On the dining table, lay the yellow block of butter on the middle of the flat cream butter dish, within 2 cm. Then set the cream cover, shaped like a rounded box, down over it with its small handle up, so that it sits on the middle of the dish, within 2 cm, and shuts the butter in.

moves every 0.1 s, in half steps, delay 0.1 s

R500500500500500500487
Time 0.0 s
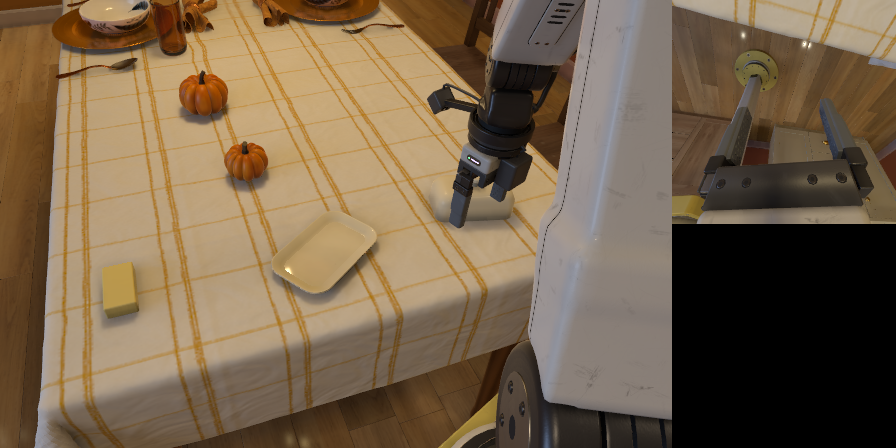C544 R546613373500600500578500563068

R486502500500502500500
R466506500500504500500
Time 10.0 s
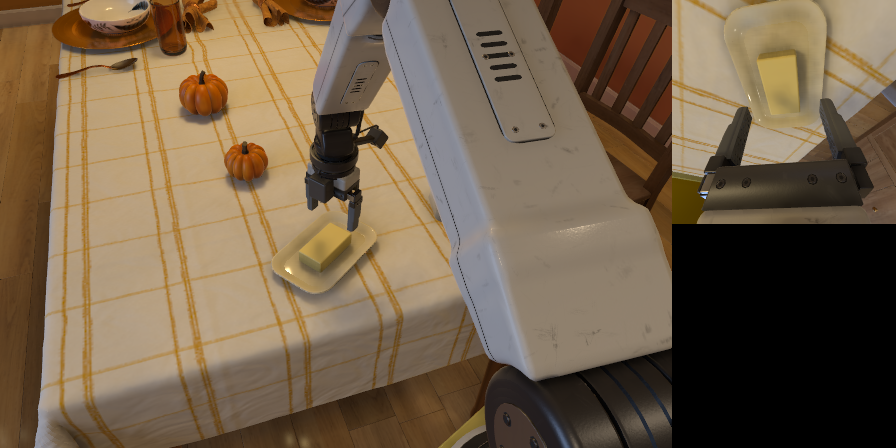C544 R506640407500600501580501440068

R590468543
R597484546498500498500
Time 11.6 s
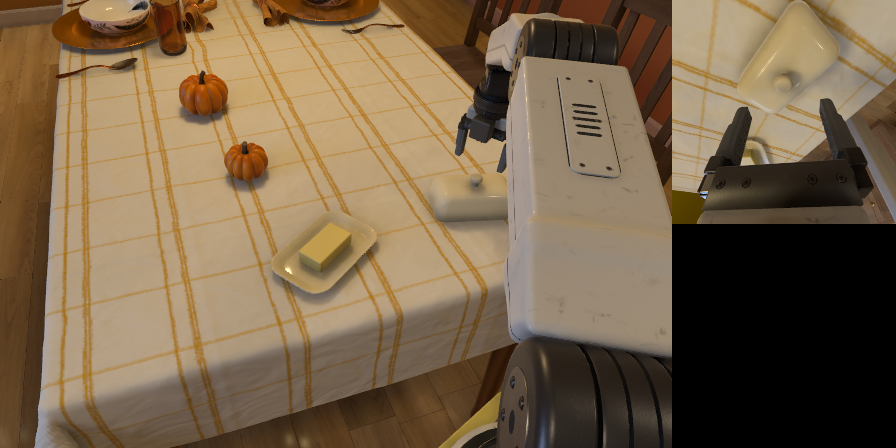C544 R564639434500600500580500440068

R500522502
R502542504
R502550504
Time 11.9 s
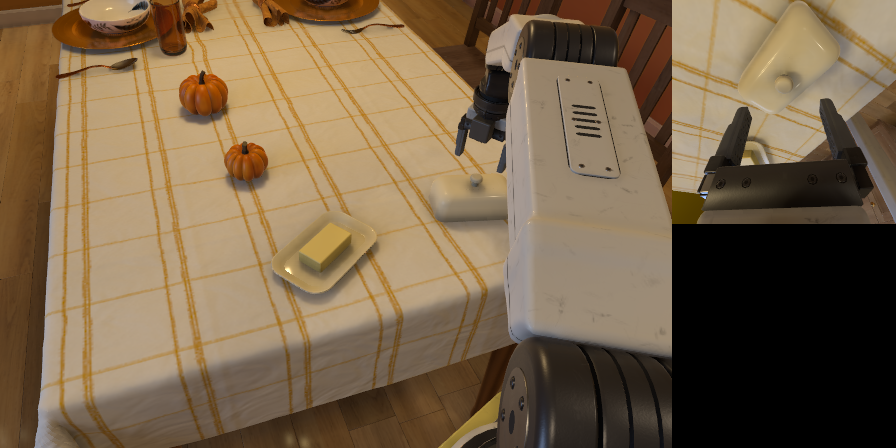C544 R564642434500600500580500440068

R502542504
R500534502
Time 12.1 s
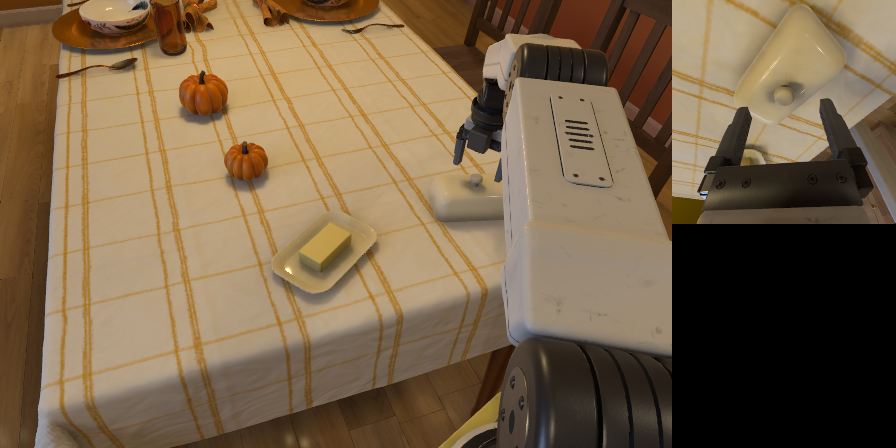C544 R565647435500600499580500440068

R500524500
R500512500
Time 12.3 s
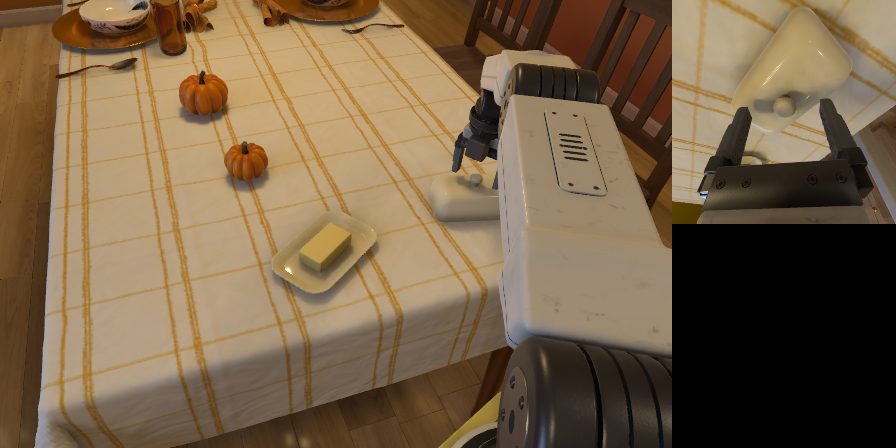C544 R565651435500600499580500440068

hold
hold
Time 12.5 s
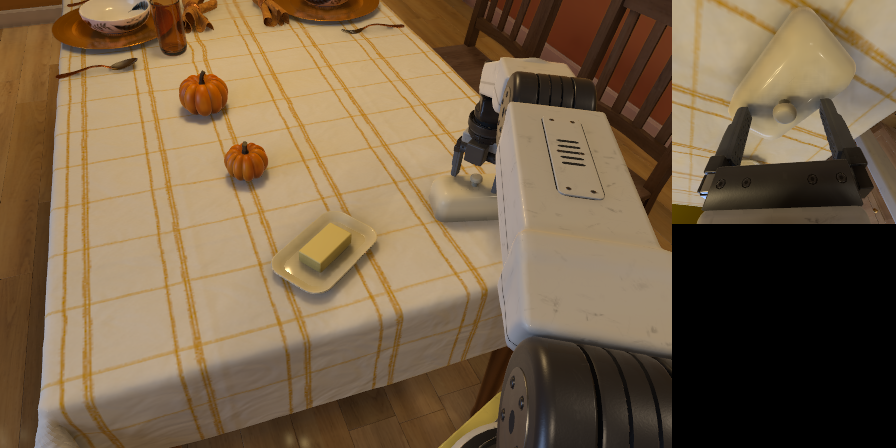C544 R565651435500600500580500440068

R500500500500500500460
R500500500500500500460
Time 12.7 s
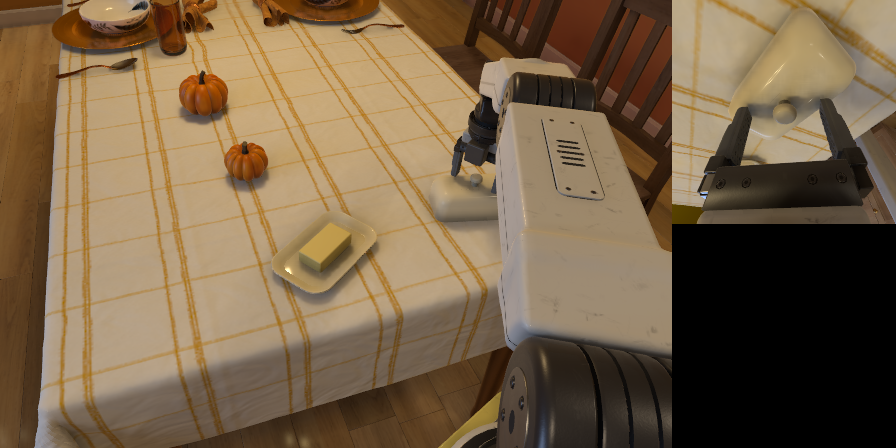C544 R565651435500600500580500440068

R500500500500500500460
R500500500500500500460
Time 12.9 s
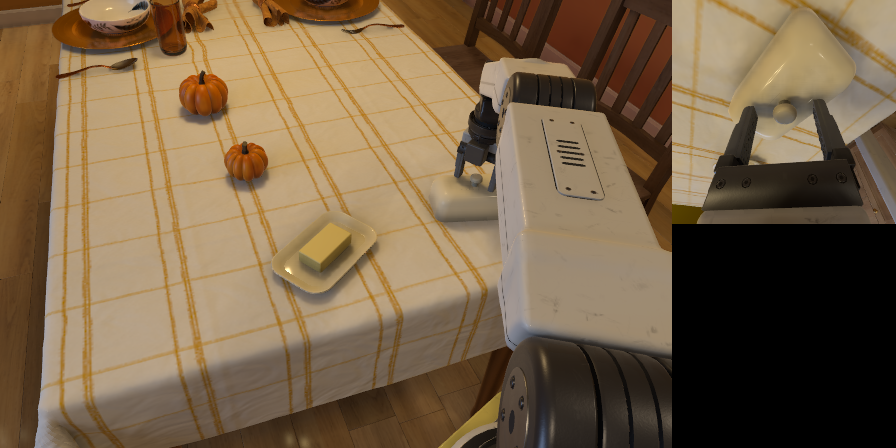C544 R565652435500600500580500440034

R500500500500500500473
hold
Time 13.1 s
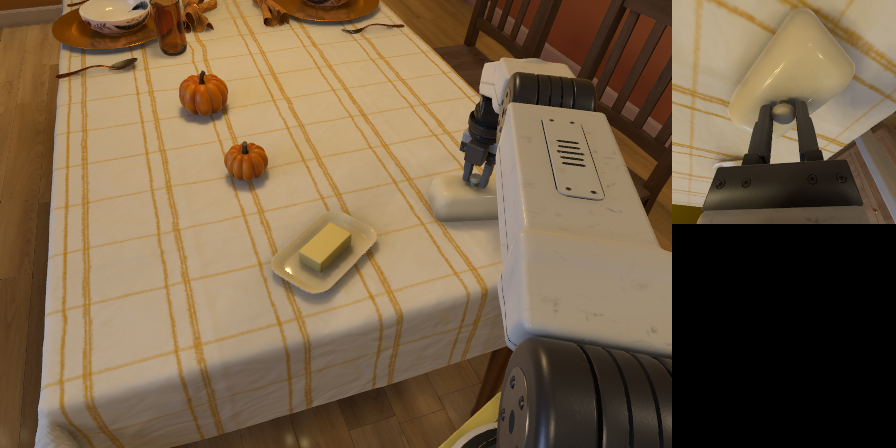C544 R565651435500600500580500440022

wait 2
R498478500
R496452499500498500500
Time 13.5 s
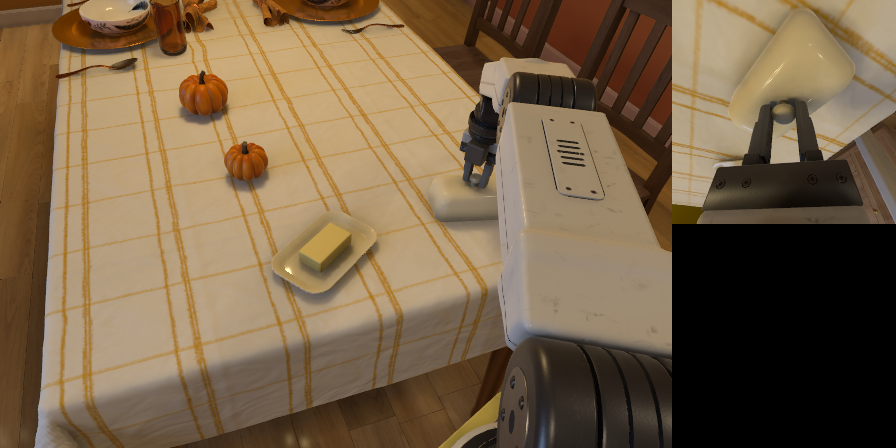C544 R565651435500600500580500440022

R483430492500490500500
R465424482500482500500
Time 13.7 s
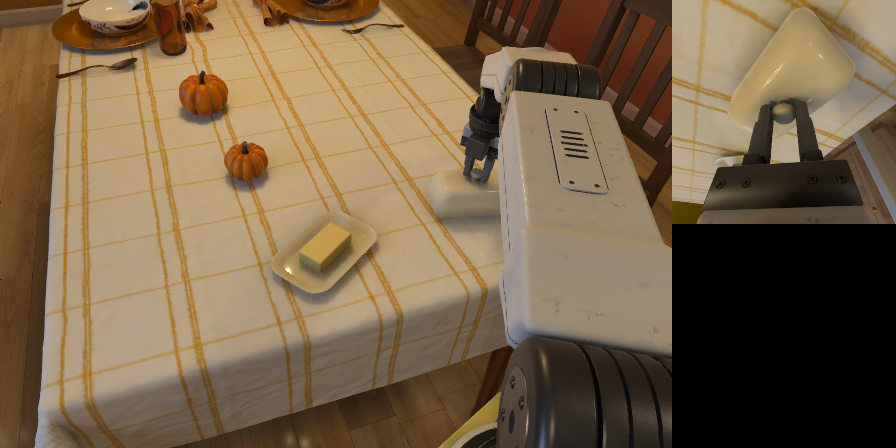C544 R564645435500600500581500441022

R440438471500474500500
R418460460500468500500
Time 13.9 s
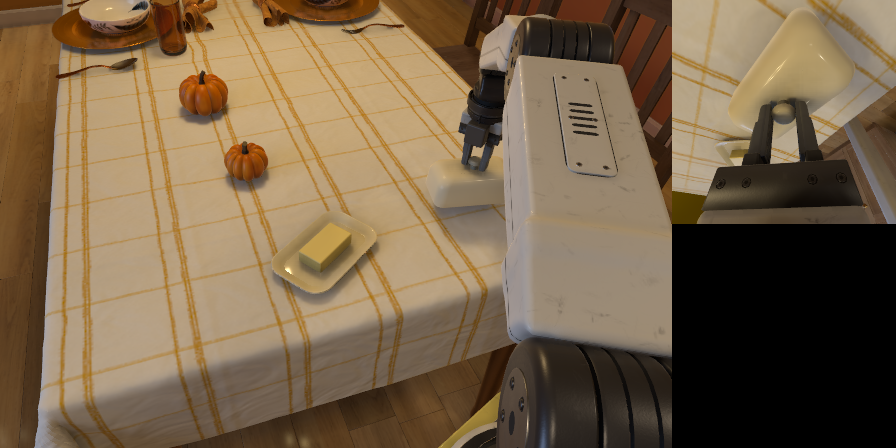C544 R559637432500600500585500448022

R407480454500466500500
R405490454500466500500
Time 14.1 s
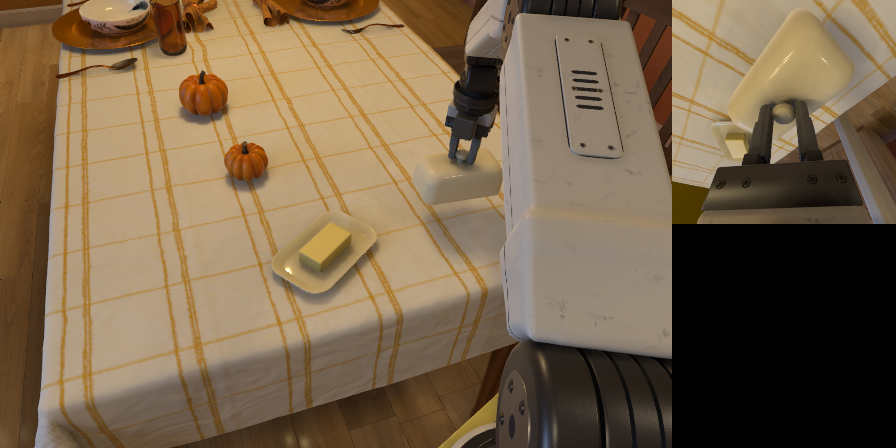C544 R550634428500600500591500459022

R403496452500466500500
R403498452500466502500
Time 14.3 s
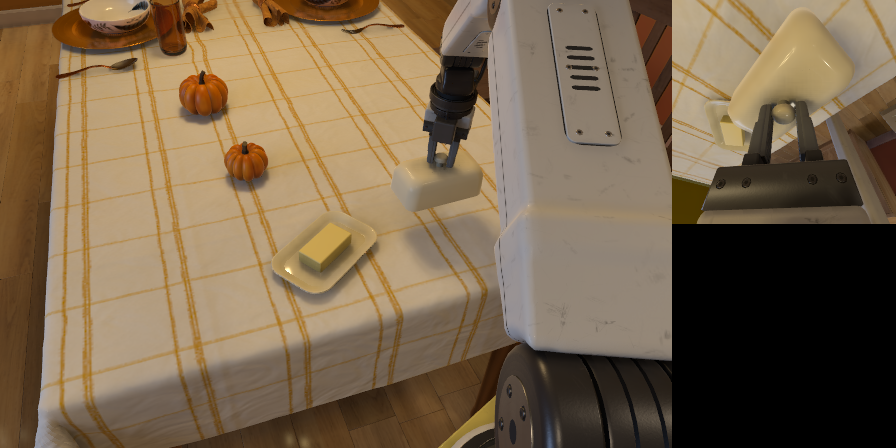C544 R540633423501600500596500471022

R405498452498468502500
R405498454498468500500
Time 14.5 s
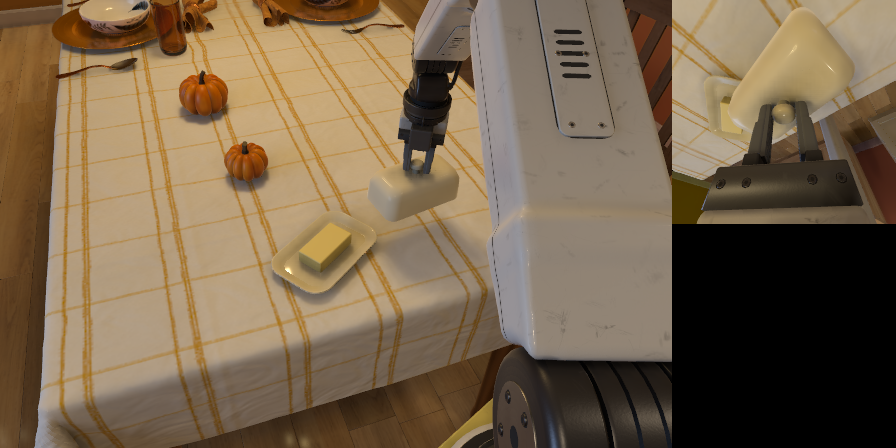C544 R530633418500600500599500483022

R403498454500466500500
R403500454500466500500
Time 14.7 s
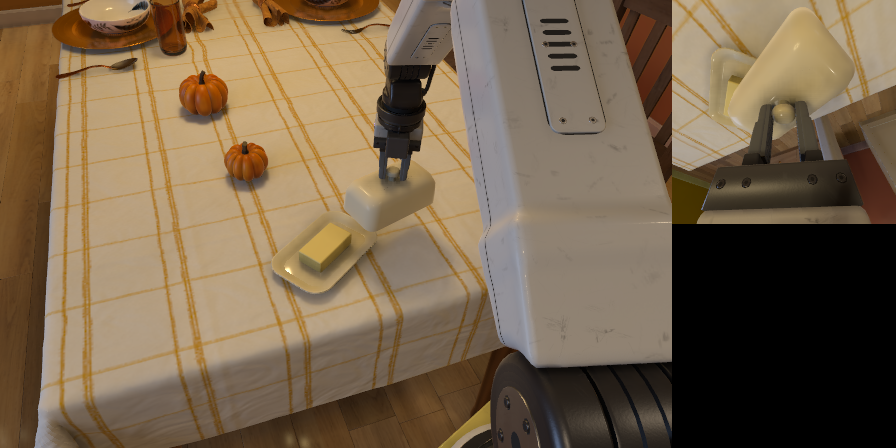C544 R519633413500600500600500495022

R408508456500468500500
R416520458500470500500
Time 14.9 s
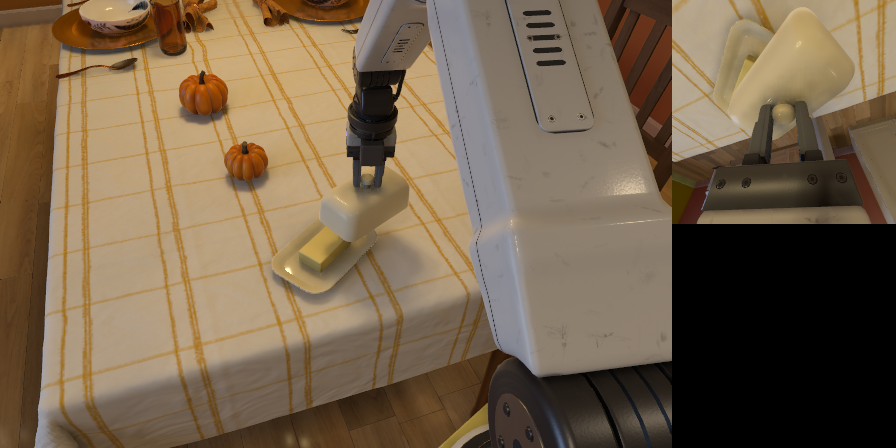C544 R509633408500600500600500507022

R442534471500480500500
R470542484500490500500
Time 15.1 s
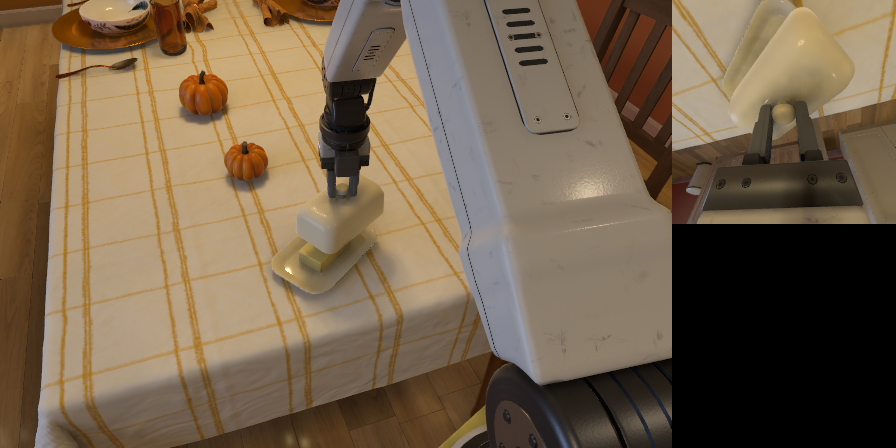C544 R501636404500600500598500518022

R489530495
R496512499
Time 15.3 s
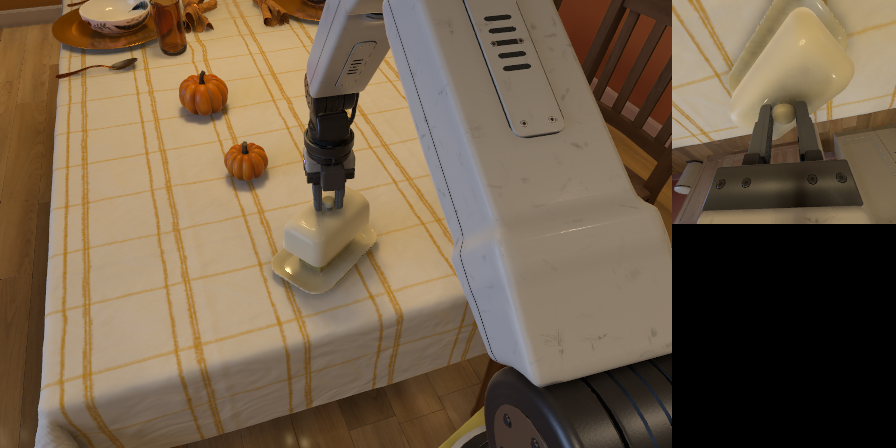C544 R498641402500600500598500520022

hold
hold
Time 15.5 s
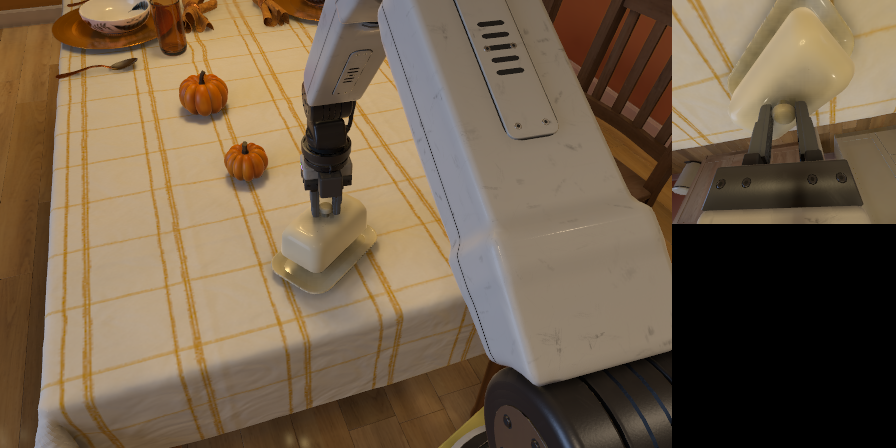C544 R498641402500600500598500520022

R502518502
R502536504
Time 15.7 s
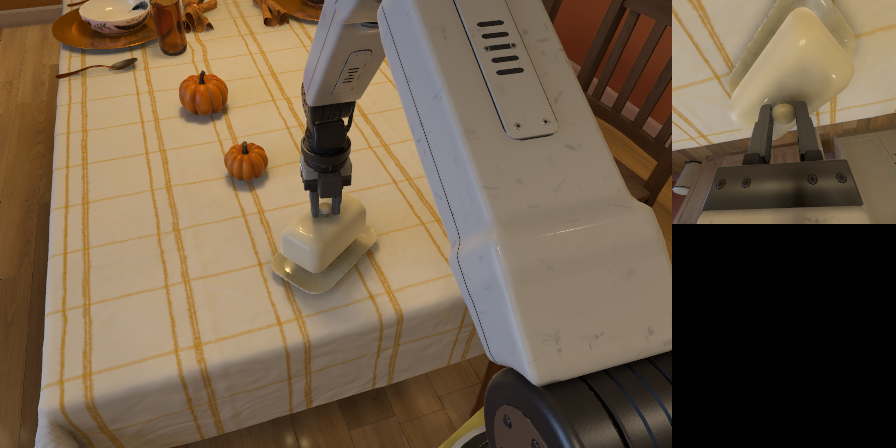C544 R498644403500600500598500520022

R502536502498500500500
R500524500
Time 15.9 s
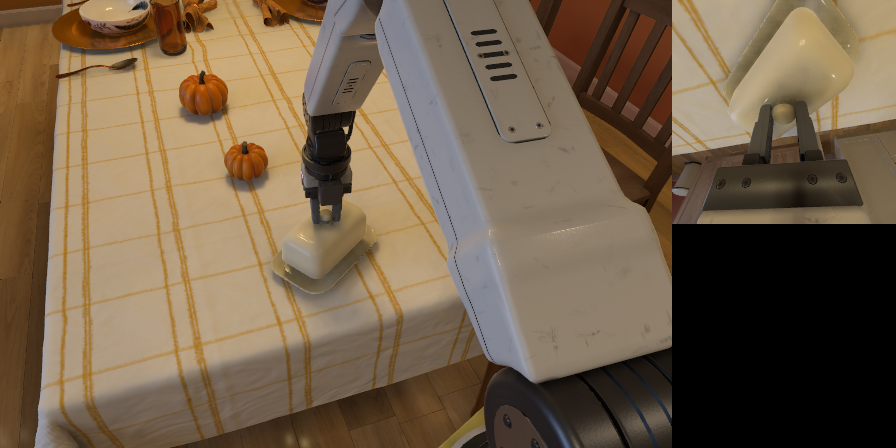C544 R498647403500600500598500520022

R500516500
R500514500
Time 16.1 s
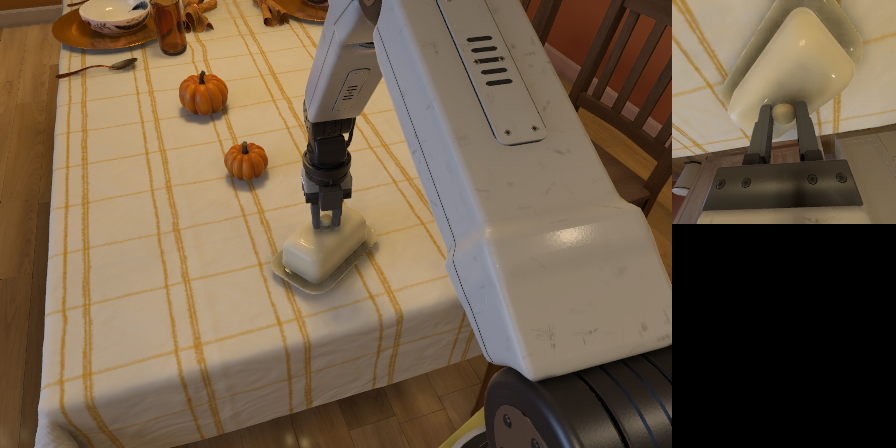C544 R498649403500600500598500520022

R500508500
hold
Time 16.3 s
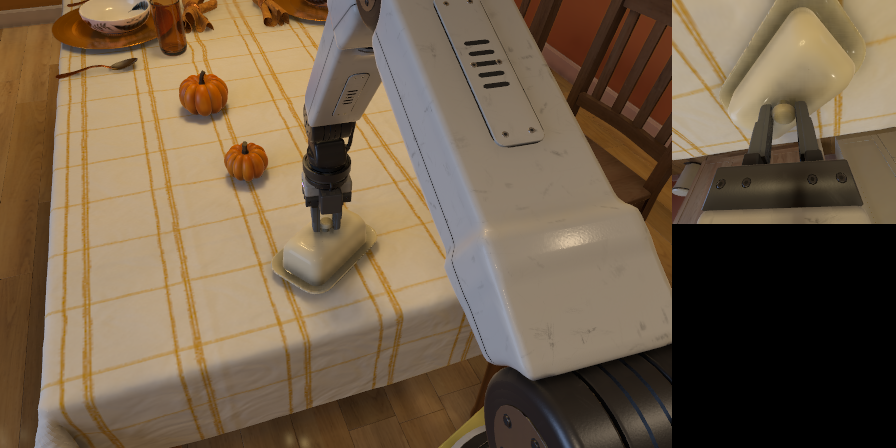C544 R498650403500600500598500520022

hold
R500502500500500500540
R500502500500500500540
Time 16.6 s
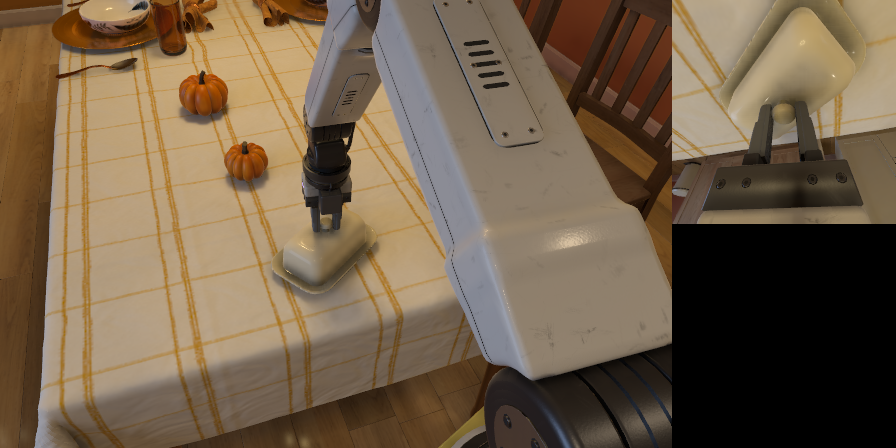C544 R498650403500600500598500520026

R500502500500500500540
R500500500500500500521
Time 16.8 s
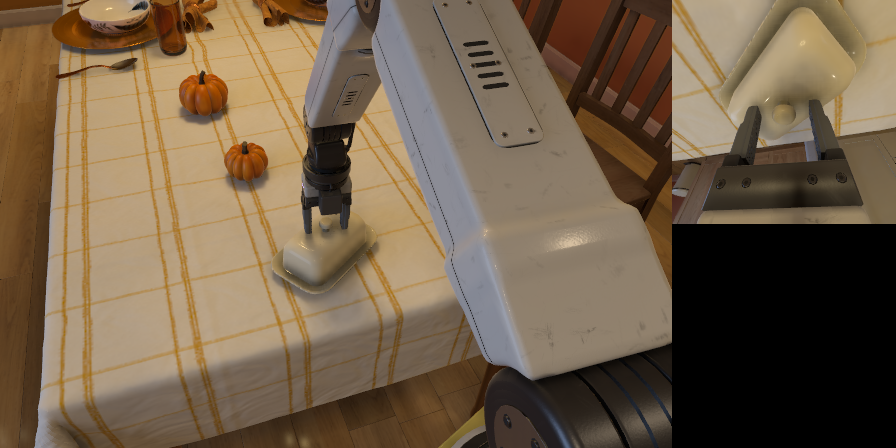C544 R498650403500600500598500520066

hold
hold
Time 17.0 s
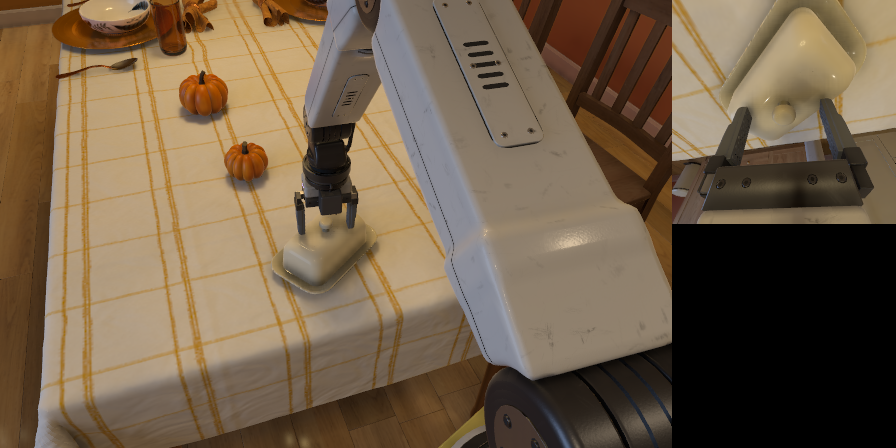C544 R498650403500600500598500520068

R500490500
R500472500
R502452498
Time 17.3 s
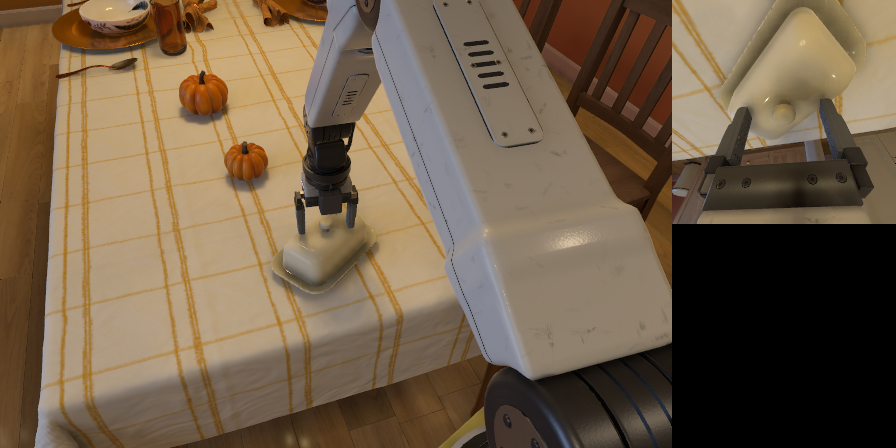C544 R498649403500600500598500520068

R503434494
R506424481
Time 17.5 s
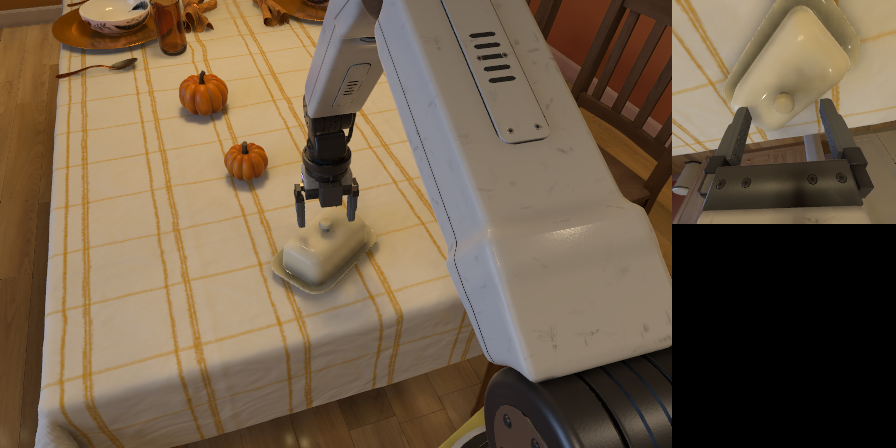C544 R499643402500600500598500520068

R508424467
R509436461
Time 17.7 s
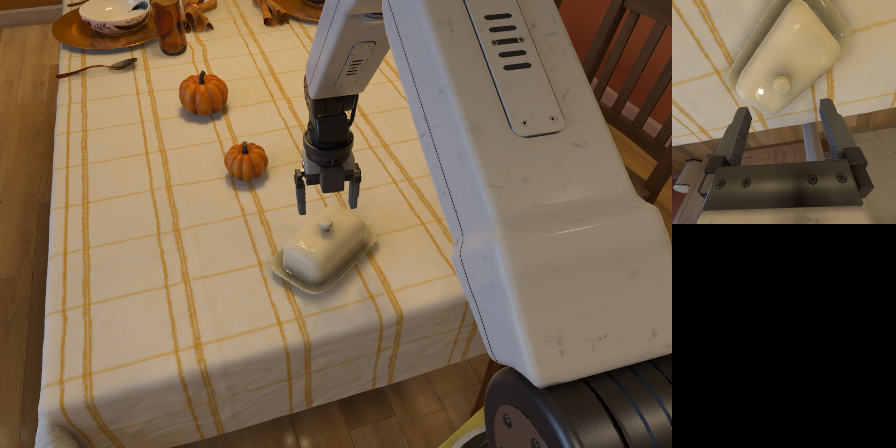C544 R499635400500600500598500520068

R509450463
R509468473
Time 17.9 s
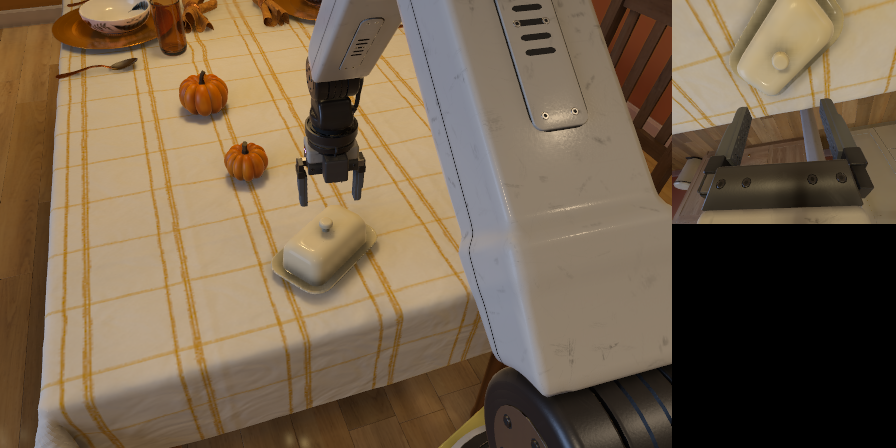C544 R500628396500600500598500520068

R504486487
hold
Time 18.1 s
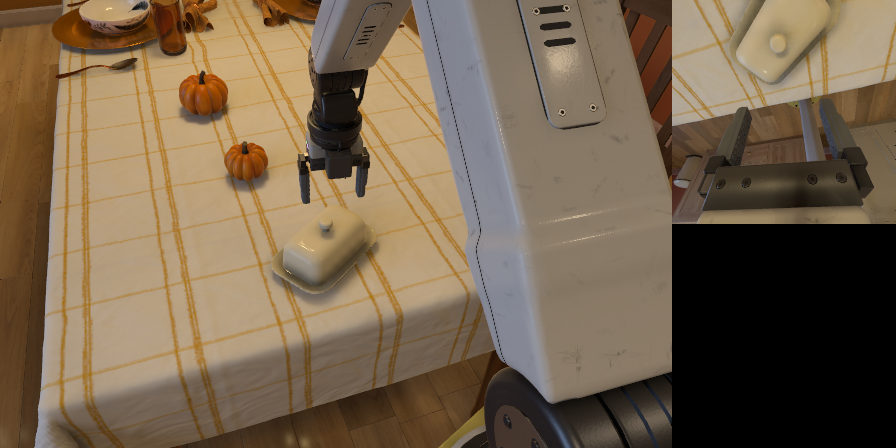C544 R501625393500600500598500520068

R500500500
hold
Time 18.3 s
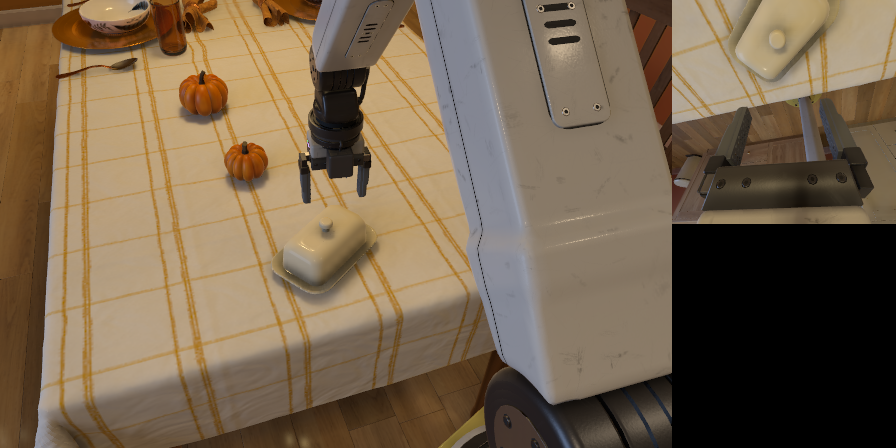C544 R501625393500600500598500520068

hold
hold
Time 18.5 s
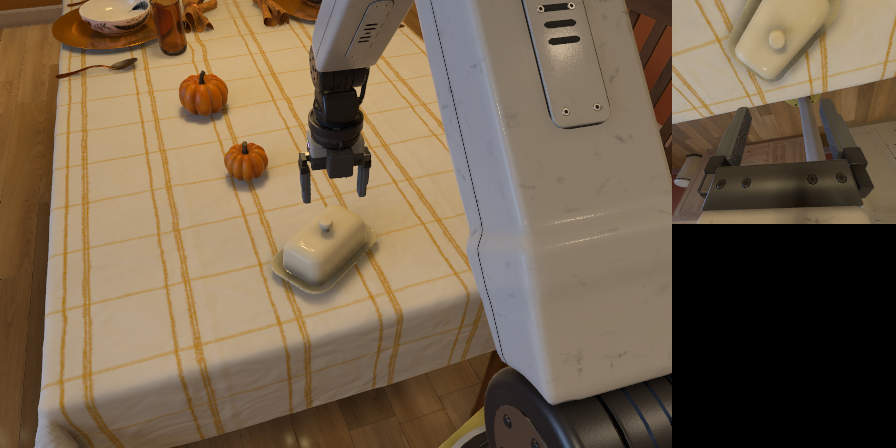C544 R501625393500600500598500520068

hold
hold
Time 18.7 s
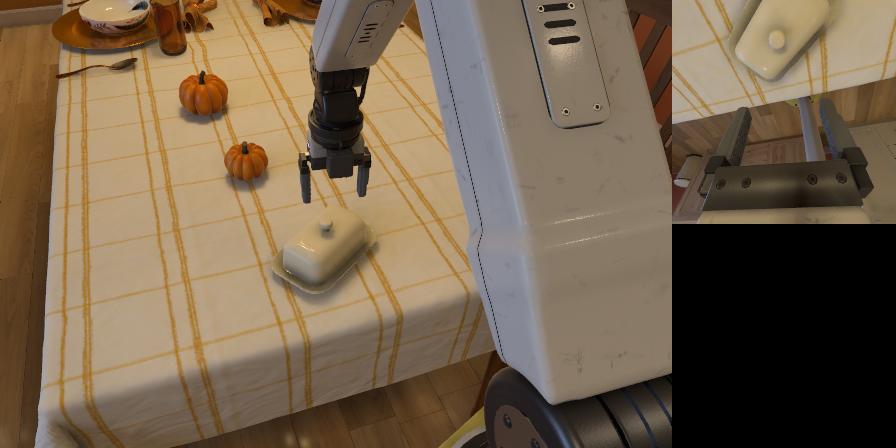C544 R501625393500600500598500520068

hold
hold
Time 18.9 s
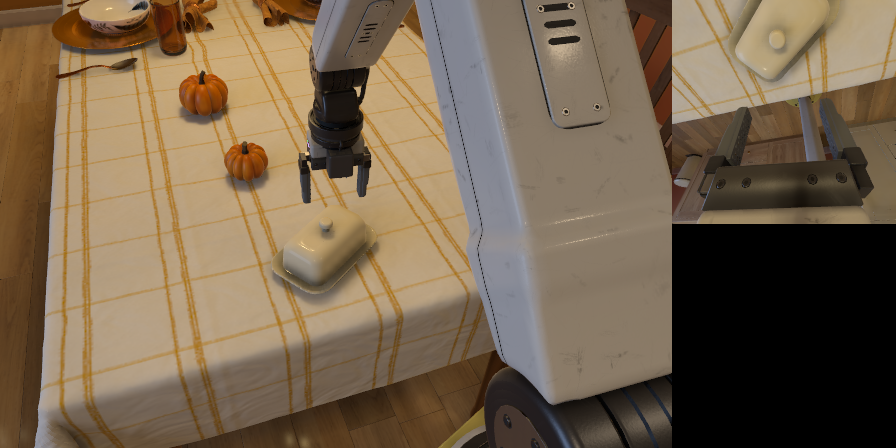C544 R501625393500600500598500520068

done
